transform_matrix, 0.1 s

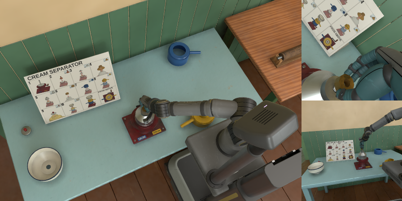R 359 330 943, 0 0 -100, 99 13 0, 23, tips 13 20 104, 18 55 106, 4 55 105. Base. Camera -139 610 2266, 36 -22 -91, -42 -90 5
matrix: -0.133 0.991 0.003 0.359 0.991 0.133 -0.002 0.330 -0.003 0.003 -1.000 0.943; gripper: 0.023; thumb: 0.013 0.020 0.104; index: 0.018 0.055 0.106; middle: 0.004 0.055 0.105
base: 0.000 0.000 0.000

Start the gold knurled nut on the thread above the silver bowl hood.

matrix: -0.133 0.991 -0.008 0.359 0.991 0.133 0.002 0.330 0.003 -0.007 -1.000 0.935; gripper: 0.008; thumb: 0.015 0.037 0.100; index: 0.017 0.042 0.102; middle: 0.004 0.051 0.104
